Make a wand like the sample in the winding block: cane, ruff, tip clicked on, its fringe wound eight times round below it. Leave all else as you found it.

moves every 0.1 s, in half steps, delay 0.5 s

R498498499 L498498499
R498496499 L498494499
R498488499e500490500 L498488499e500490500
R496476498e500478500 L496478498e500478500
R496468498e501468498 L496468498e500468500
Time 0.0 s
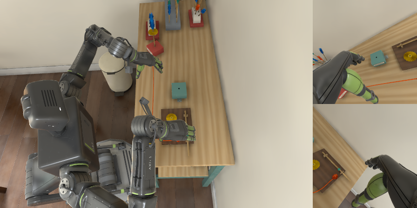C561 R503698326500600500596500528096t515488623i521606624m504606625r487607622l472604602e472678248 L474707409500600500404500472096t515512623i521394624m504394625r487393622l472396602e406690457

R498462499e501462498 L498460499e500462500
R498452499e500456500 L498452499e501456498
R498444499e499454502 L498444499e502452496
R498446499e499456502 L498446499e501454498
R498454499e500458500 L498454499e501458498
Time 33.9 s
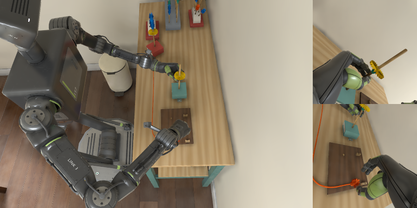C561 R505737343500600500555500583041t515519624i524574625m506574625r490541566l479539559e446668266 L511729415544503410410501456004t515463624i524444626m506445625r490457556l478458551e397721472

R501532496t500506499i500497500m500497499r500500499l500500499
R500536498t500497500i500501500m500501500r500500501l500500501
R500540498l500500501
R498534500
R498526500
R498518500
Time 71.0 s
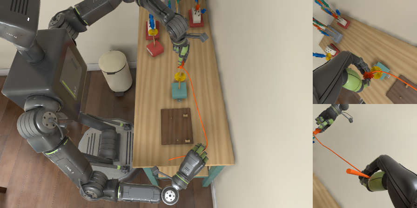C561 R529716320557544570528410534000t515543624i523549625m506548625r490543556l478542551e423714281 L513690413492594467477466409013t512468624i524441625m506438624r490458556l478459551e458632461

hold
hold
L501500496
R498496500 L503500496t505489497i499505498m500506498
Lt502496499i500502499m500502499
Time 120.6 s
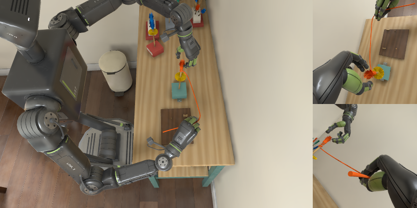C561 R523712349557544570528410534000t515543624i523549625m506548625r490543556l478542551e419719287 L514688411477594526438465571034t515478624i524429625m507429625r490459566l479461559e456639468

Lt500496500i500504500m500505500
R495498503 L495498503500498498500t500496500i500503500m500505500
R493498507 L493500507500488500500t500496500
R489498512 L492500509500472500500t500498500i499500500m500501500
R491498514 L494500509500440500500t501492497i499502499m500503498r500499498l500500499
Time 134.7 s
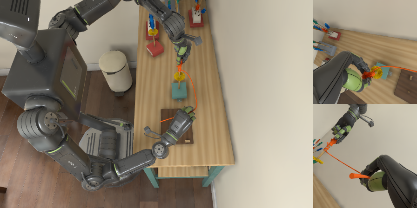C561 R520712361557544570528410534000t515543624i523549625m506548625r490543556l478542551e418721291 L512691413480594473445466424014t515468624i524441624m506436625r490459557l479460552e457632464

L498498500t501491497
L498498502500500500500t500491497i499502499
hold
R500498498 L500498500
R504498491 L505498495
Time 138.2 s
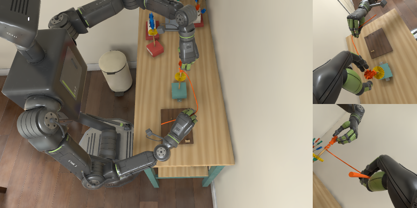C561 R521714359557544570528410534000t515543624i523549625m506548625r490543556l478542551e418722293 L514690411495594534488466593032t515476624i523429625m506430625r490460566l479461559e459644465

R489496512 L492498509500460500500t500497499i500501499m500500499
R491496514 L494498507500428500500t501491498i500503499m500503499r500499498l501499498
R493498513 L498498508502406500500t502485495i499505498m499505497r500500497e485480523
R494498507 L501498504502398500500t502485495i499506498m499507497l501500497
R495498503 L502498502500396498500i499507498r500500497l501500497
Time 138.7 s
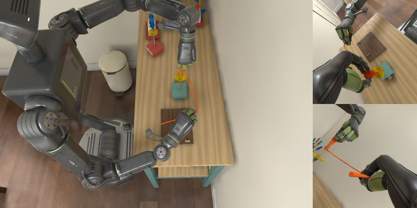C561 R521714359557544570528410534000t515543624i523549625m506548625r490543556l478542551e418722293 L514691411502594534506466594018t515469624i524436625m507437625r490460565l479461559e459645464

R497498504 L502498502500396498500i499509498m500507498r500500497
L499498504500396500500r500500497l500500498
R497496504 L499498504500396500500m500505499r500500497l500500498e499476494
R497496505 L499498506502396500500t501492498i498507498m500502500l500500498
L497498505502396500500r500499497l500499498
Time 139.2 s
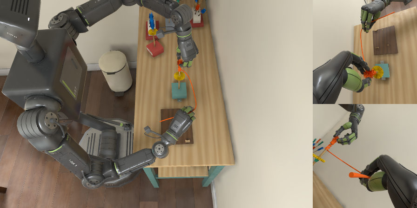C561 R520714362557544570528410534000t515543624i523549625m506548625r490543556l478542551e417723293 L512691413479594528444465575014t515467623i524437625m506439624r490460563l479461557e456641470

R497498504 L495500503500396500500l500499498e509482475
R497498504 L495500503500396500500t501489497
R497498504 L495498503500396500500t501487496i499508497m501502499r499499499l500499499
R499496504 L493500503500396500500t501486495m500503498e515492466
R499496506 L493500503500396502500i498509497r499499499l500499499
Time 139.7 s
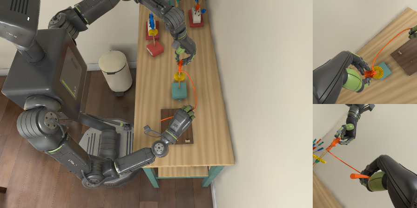C561 R519714363557544570528410534000t515543624i523549625m506548625r490543556l478542551e417722294 L513691413466594498406466495012t515467623i524437625m506441624r491460559l479461554e454636471

L494498501500396502500m500504499r500499499
R497498504 L492498500502398500500e515502466
R495498503 L492500498502398500500e510498469
R495498503 L494500499500416500500e507494475
L496498499500456500500
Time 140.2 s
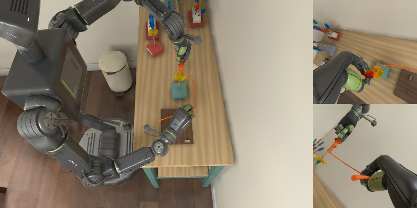C561 R519714364557544570528410534000t515543624i523549625m506548625r490543556l478542551e418723294 L512691413483594470452466419012t515467623i524438625m506441624r490459557l478459551e457632464

hold
Lt502489497i499507498m500502499r500499500
Lt502491498i499506499m500501500
R500496498 L500500498
R504498489 L503500495i499506498
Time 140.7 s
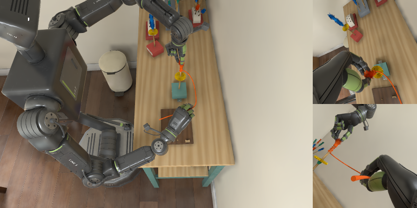C561 R519714365557544570528410534000t515543624i523549625m506548625r490543556l478542551e418723294 L512691413513594469536466413012t514467623i523438625m506441624r490458556l478458551e460631456

R506498483 L506500493t502489496i499507497m500502499
R508498483 L508500491t503487496i499508497m500503499
R507500487 L507500493t501493498i499505499m500502500
L507500495498500498500t500500501i500501500m500501500
L505498497t500503500i500498500m500499500
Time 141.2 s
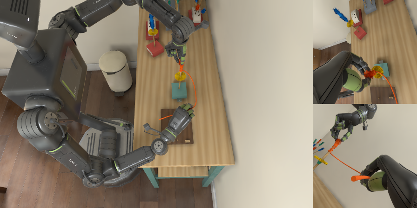C561 R519714365557544570528410534000t515543624i523549625m506548625r490543556l478542551e418723294 L512690413514594470541467415013t514467624i524438625m506440624r490457556l478458551e460631455

L503498496t500504500i500496500m500496500
L502494498498520498500t500509500i500492500m500490501r500501502l500501501
L504488499498564498500t500508500i499492500m501489501r500503503l500501504
L506486501498596500500i499494499m502490501r500502506l500501503e489490522
Re501496494 L504490501498606500500t501503500m502493500r500501504l501501505e488492526
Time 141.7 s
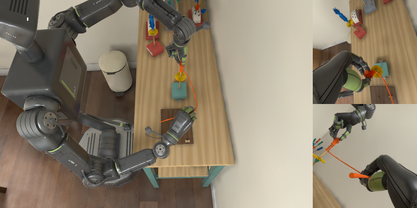C561 R521714362557544570528410534000t515543624i523549625m506548625r490543556l478542551e419722294 L513690412514594470541467415014t514467624i524437625m505440624r490457556l478458551e461632453

R496498501 L502496500498606500500i500501500m501499500r500500503l500500503e488498530
L500498498498606500500m500502500r500500502l500500503
L500496498500606500500r500500502l500500502
L501498496500606500500m499502500r500500502
R498500500 L501500494498606500500r500500502e491512525
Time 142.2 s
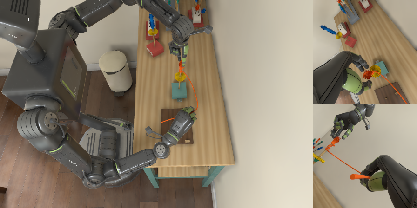C561 R521714362557544570528410534000t515543624i523549625m506548625r490543556l478542551e418722294 L514688411501594466503466406034t514476624i524427625m506428625r490460559l478459554e459630456

L499498496498606500500r500500502l500500501
L497496495498606498500
L497498495498606500500
L497498495500606500500l501501501e504522503
R500500500 L495498495500608500500
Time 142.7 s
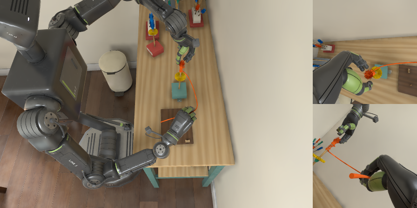C561 R521714362557544570528410534000t515543624i523549625m506548625r490543556l478542551e418722293 L514688411471594481422465448035t515478624i523428625m507428625r490460564l478460558e456632465

L493502494498608500500
L493510496498606500500e513524484
L492510498498606500500t500499500
R496498501 L492504500500608500500t500494499i500503499m500503499r500500499l500500499
L492502500500588498500t500491500i500509500m500509500r500500501l500500501
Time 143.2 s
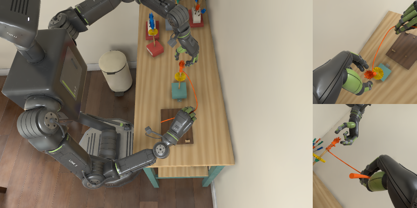C561 R521714362557544570528410534000t515543624i523549625m506548625r490543556l478542551e418722293 L514688411468594514414465538034t515478624i523428625m506428625r490460566l478460559e456637469

L494500501498544498500t500499500i500501500m500501500r500500501l500499500
R498498500 L495500503t501494499i500503500m500502500r500500499l500500499
Lt500498500i500504500m500504500r499500500l500500499
R497498504 L497500504502494500500i500504500m500504500l500501500
R492498509 L493498505502484500500i500504500m500504500r500500501l500500501
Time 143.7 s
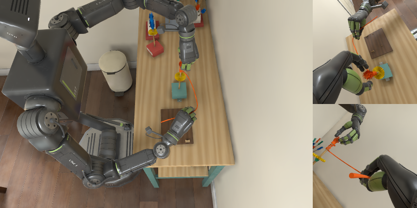C561 R521715362557544570528410534000t515543624i523549625m506548625r490543556l478542551e418722293 L514690411495594534488466593033t515477624i523429625m506429625r490460566l479461559e459644464

R489498512 L493498507500460500500t500498500i500504500m500504500e490490518
R491496513 L494498507500428500500i500503500e487486524
R494496511 L498498508500406500500t500499500i500499500m500499500e485484525
R494496509 L501498506500398500500t501493498i499502499m500502499r500500498l501500499e485484521
R497498505 L501498504500396500500t501486496i499505498m500505497r500500497l501500497
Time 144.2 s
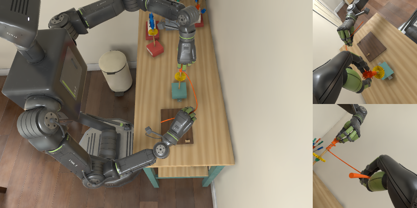C561 R521715362557544570528410534000t515543624i523549625m506548625r490543556l478542551e418722294 L514691412502594534504466594019t515470624i524436625m506436625r490460566l479461559e459645464

R497498504 L502498502502396500500t501484495i499507498m500508497
R497498504 L502498502502396500500r500500497l501500497e494472499
R497498504 L499498504500396500500i499506498m500509496r500500497l501500497
R497496504 L497498504500396498500
R497496504 L495498503502396500500r500500497l500500498
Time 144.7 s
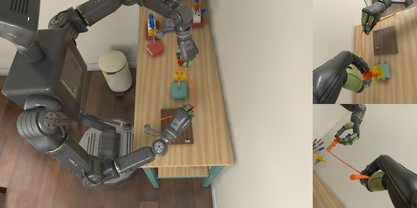C561 R519715365557544570528410534000t515543624i523549625m506548625r490543556l478542551e418723294 L512691413479594528444466575017t515469624i523438625m506437625r490460566l479461560e456641470

R497498504 L495498503502396500500r500500497l500500498e509482475
R497498504 L497498505500396500500
R497498504 L495498503500396500500r500499498l500499498
R497498504 L493498503500396502500e513488466
R497496504 L493500503500396502500
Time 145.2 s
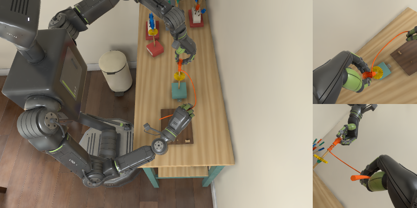C561 R519715366557544570528410534000t515543624i523549625m506548625r490543556l478542551e418723295 L512691413466594498406466495014t515468624i523440625m506437625r490460561l480461555e454635471

R497496504 L494500501502398500500t502485495i500504499m499509497r499499499l500499499
R497496504 L492500498502398500500
R497498504 L492500498500396500500e512504472
R497498504 L494500499500416500500r500499499l500499499e509502477
L496500499500458500500
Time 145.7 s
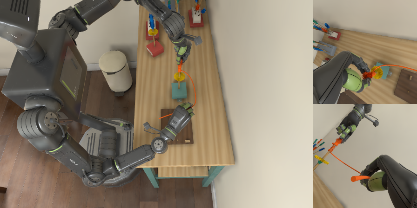C561 R519715367557544570528410534000t515543624i523549625m506548625r490543556l478542551e418723295 L512691413483594470453466419014t515468624i523441624m507437624r491459558l479460552e457631464

hold
L498500502498500500500
hold
R501498496 L500500498
R505498487 L506500493
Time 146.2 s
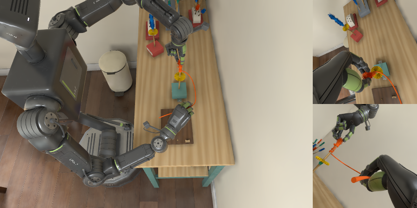C561 R518714368557544570528410534000t515543624i523549625m506548625r490543556l478542551e418723295 L512690413513594469536467413013t515468624i524441624m506438625r490458557l478459551e460632456

R506498479 L508500491
R506498479 L506500491
R505498487 L504500493t501491498i499502500m500505499
R501498494 L501498496t500499500i500501500m500501500
Lt500502500i500498500m500498500
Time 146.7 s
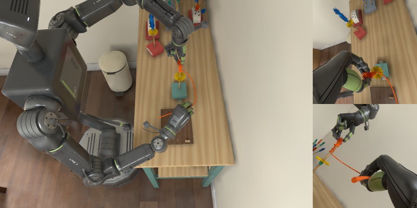C561 R518714368557544570528410534000t515543624i523549625m506548625r490543556l478542551e418723295 L512690414514594470541467415013t515468624i524441624m506438625r490458556l478458551e460632456

L501496496t500504500i500496500m500496500
L500492498498520500500t500508500i500490500m500492500r500501502l500501501
R498498500 L502486500498562500500i500489500m500492500r500500504l500502504
R498498502 L502486502498594500500i500492500m500496500r500501503l501503504e489490522
L502490502498606500500r500501506l501501505e488492526
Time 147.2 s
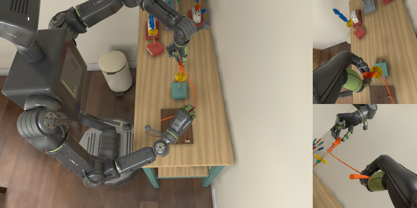C561 R520715364557544570528410534000t515543624i523549625m506548625r490543556l478542551e418723294 L514690412514594470541467415015t515469624i524441625m506437625r490458556l478458551e461632454

R498498502 L502494500498606500500e490502529
L503498496498606500500r500501504l500500503
R498500500 L503500496500606500500r500500502l500501502e490510529
L501498496500606498500r500500502l500500502
L501496496498608500500e491510525
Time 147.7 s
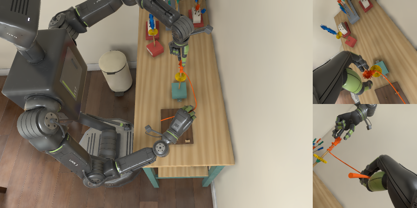C561 R520715364557544570528410534000t515543624i523549625m506548625r490543556l478542551e418723294 L514689411501594466503466406033t515477624i524429625m506429625r490458559l478460554e460631456

R498498502 L499498496498608500500
L497498495498606500500
L495498495500606500500
L497498495500606500500e504522503
R498500500 L495498495498606500500
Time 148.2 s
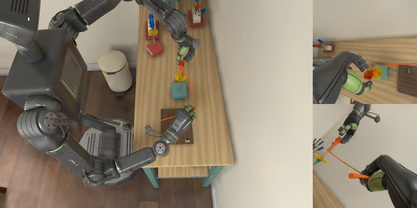C561 R520715364557544570528410534000t515543624i523549625m506548625r490543556l478542551e418723295 L514688411471594481422466448034t515477624i524428625m506429625r490460565l478461558e456632465

L493502494498606500500
L493510496498606500500e511524486
L492510498498608500500t500499500i500499500e515522479
L492504500500608498500t501494499i500501500m500502500r500500499e518518471
L494500499500586498500t500491500i500508500m500508500r500500501e513512474
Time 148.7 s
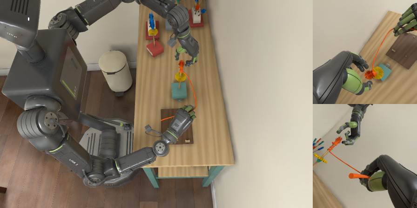C561 R520715364557544570528410534000t515543624i523549625m506548625r490543556l478542551e418723295 L514688411467594511411465530034t515477624i524428625m506429625r490460566l478461559e456638469

L494500501500544500500t500491500i500510500m500510500
R498498500 Lt500498501i500510501m500504501r500500501
L497500504t500498500i500504500m500504500
R495498503 L497500505500494500500i500499500m501500500
R492498509 L493500507500484500500t501493498i499500499m500503499r500500498l501500499
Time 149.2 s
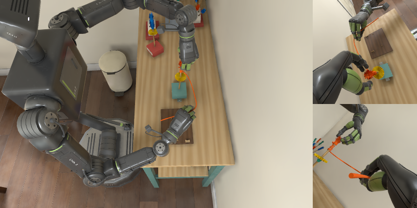C561 R520715364557544570528410534000t515543624i523549625m506548625r490543556l478542551e418723295 L514690411492594533478466591033t515477624i524428625m506429625r490460566l478461559e459644465

R489498512 L492500509500460500500t501492498m500502499r500500497l501500497
R491496513 L494500507500428500500t501492498i499503499m500503499
R494496509 L499500506502406498500t501491497i500504499m500505498r500500497e482484527
R496498507 L501500504502398500500t501490497i500505499r500500497l500500498
R497498504 L501500504500396500500t501488496i499505498m499506497l500500498
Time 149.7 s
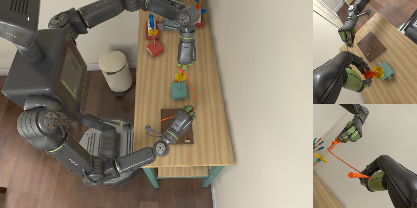C561 R520716364557544570528410534000t515543624i523549625m506548625r490543556l478542551e418723295 L514690412501594534504466594017t515470625i524437625m506438625r490460566l478460559e459645464

R497498504 L501498504500396500500t501487496i499506498m499507497r500500497l500500498e490474508
L499498504502396500500t502486496r500500497l500499498
R497496504 L499498504502396500500t501489497i499504499m500506498l500499498
R497496504 L499500504500396500500t501492498i499503499m500504498r500499497l500499498
R497498504 L497500504500396500500l500499498e506480483
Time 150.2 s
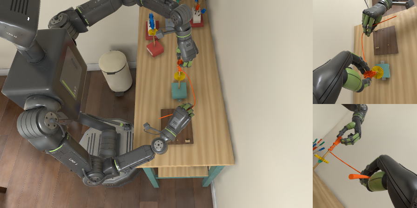C561 R519715367557544570528410534000t515543624i523549625m506548625r490543556l478542551e417723296 L512691413479594528444465575015t515468624i524437625m507438625r490460562l479460556e456642470

R497498504 L495500503502396500500t501490497i499504499m500505498
R497498504 L495500503502396500500t501488497i499505499m500506498r499499499l500499499
R497498504 L495500503502396500500t502487495i499506498m500507497
R497496504 L493500503500398500500r499498499e513490468
R497496504 L493500503500396500500t502485495i499507498m500508497
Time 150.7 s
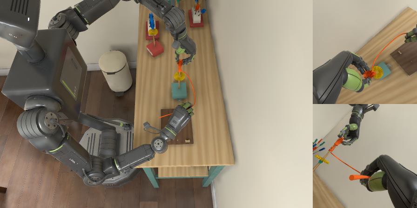C561 R518715368557544570528410534000t515543624i523549625m506548625r490543556l478542551e417724296 L512691413466594498406466495014t515467624i523437625m506438625r490460558l479459553e454636471

R497498504 L492498500500396500500
R497498504 L492498500500396500500e515502468
R499498504 L492500498500396502500e513500468
L494500499500416500500e510496473
R498498502 L496500499500458500500
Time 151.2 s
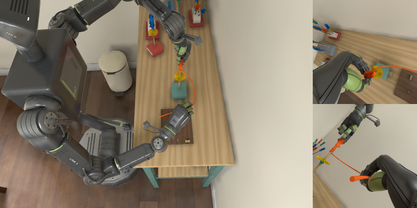C561 R518715369557544570528410534000t515543624i523549625m506548625r490543556l478542551e417724296 L512691413483594471452466419014t515467623i523438625m506438624r490458556l478458551e457632464

hold
hold
hold
R501498494 L503500495
R505498487 L506500491
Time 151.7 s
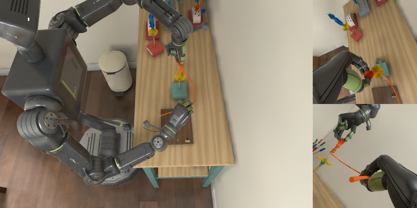C561 R518715370557544570528410534000t515543624i523549625m506548625r490543556l478542551e418724297 L512690413513594469536466413014t515467623i523438625m506439625r490457556l478458551e460631456

R507498485 L506500491
R504498489 L506500491t501489497i500505499m500506498
L505498495t500496499i500502499m500502499
Lt500501500i500499500m500499500
R500498500 L503496496t500504500i499497500m500497500
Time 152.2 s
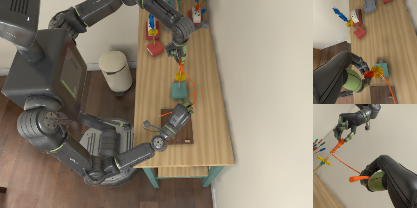C561 R518715369557544570528410534000t515543624i523549625m506548625r490543556l478542551e418724297 L513690413515594470541466415014t515467623i523438625m506438625r490457556l478458551e460631455

R500498500 L503494496498508498500t500505500i499495500m500495500
L502488498498546500500t500509500i500492500m500492500r500500503l501502503
L502484502498586500500t500507500r500501504l500501503e490488518
R496498501 L502488502498604498500i501497500r500502507l501502505e486488528
L502494500500606498500t500502501m501499501r500501504l500501503e488498528
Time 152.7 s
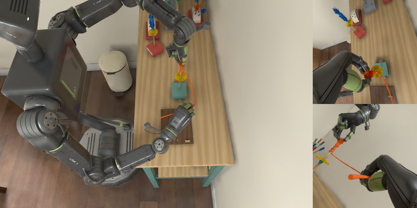C561 R519715367557544570528410534000t515543624i523549625m506548625r490543556l478542551e418723296 L513690412514594470541467415017t515468624i524436625m506437625r490457556l478458551e461632454

L504496499500606500500r500499503
L503498496498606502500r500500502l500500502
L501500496498606500500r500500502e490506529
L501500496500606500500
L499496496500606500500r500500502l501500502
